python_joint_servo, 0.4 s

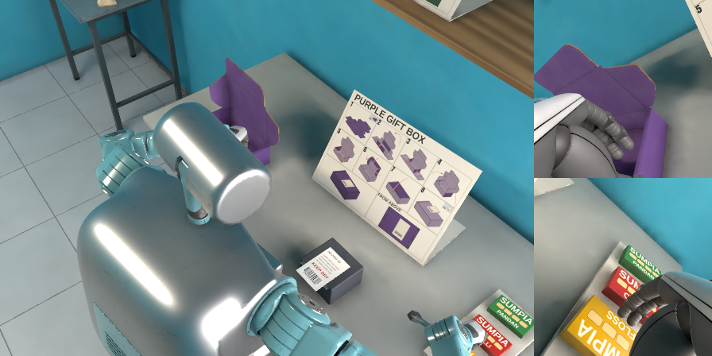R joints 46 81 -71 115 30 -48 74, 437 -416 839, 0 0 -100, 97 -25 0, 64, tips 15 8 124, 21 86 125, 4 87 125. L joints 33 54 -34 140 20 -110 78, 424 305 965, 10 6 -99, -84 -53 -11, 30, tips 15 -24 125, 21 -69 126, 4 -70 125. Torso joints 313. Base. Camera -286 -540 2091, 47 48 -74, 71 -70 -1
right.servo_j([0.811, 1.409, -1.241, 2.002, 0.516, -0.837, 1.296])
right.gripper.move(0.064)
right.move_thumb(0.015, 0.008, 0.124)
right.move_index(0.021, 0.086, 0.125)
right.move_middle(0.004, 0.087, 0.125)
left.servo_j([0.582, 0.941, -0.594, 2.437, 0.347, -1.914, 1.369])
left.gripper.move(0.030)
left.move_thumb(0.015, -0.024, 0.125)
left.move_index(0.021, -0.069, 0.126)
left.move_middle(0.004, -0.070, 0.125)
torso.move(0.313)
base.move(0.000, 0.000, 0.000)

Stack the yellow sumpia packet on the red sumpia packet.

right.servo_j([0.814, 1.391, -1.240, 1.970, 0.525, -0.823, 1.272])
right.move_thumb(0.014, 0.007, 0.124)
right.move_index(0.021, 0.087, 0.125)
left.servo_j([0.582, 0.941, -0.594, 2.438, 0.347, -1.914, 1.370])
left.move_thumb(0.015, -0.024, 0.124)
left.move_index(0.021, -0.070, 0.126)
left.move_middle(0.005, -0.070, 0.125)
